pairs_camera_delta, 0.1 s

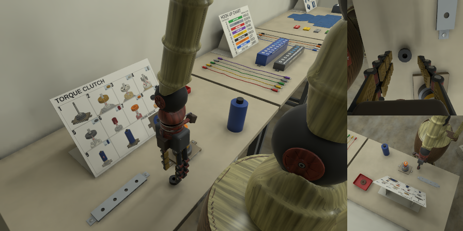R 0 174 721, 2 80 60, -73 -39 56, 52. Base. Camera 638, -2 -80 -60

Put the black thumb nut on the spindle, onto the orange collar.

position x=+0 y=+5 z=+3 rotation rx=+0.0 ry=-1.5 rz=-0.7 | base forward=+0 left=+0 turn_left=+0.0
